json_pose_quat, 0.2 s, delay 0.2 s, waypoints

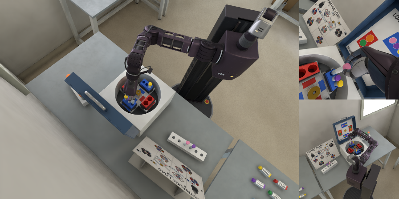R 366 -497 1048, -1 0 -100, 100 1 -1, 14, tips 12 25 104, 21 52 105, 5 52 105, -9 36 47, -18 36 43. Base. Camera 747 -423 1932, -39 2 -92, -18 98 10
{"arm": {"position": [0.366, -0.497, 1.048], "rotation": [0.003, -0.704, -0.710, 0.003], "gripper": 0.014, "thumb": [0.012, 0.025, 0.104], "index": [0.021, 0.052, 0.105], "middle": [0.005, 0.052, 0.105], "ring": [-0.009, 0.036, 0.047], "little": [-0.018, 0.036, 0.043]}, "base": [0.000, 0.000, 0.000]}

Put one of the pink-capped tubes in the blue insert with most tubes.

{"arm": {"position": [0.366, -0.498, 1.043], "rotation": [0.001, -0.706, -0.708, 0.000], "gripper": 0.001, "thumb": [0.013, 0.037, 0.101], "index": [0.020, 0.046, 0.103], "middle": [0.005, 0.045, 0.103], "ring": [-0.009, 0.036, 0.046]}}
